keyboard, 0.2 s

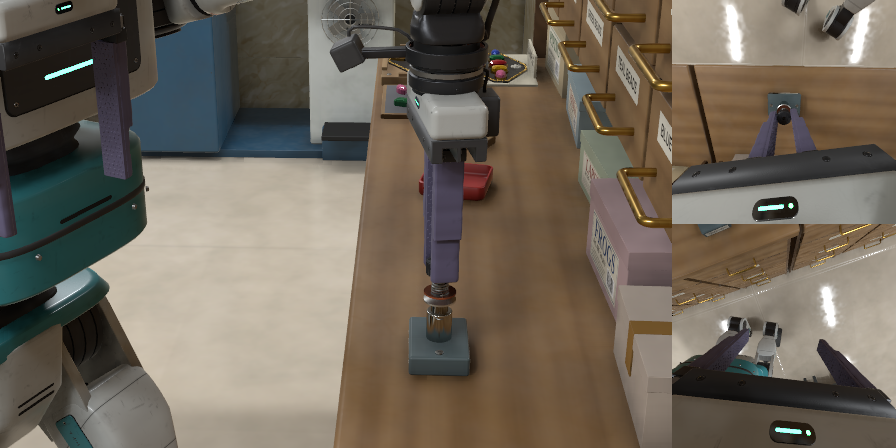R -227 337 847, 0 100 0, -49 0 -87, 128. L 91 441 925, 0 100 0, -10 0 100, 25. Camera 1400, 0 40 92, 100 1 0

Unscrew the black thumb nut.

L> q24 x25
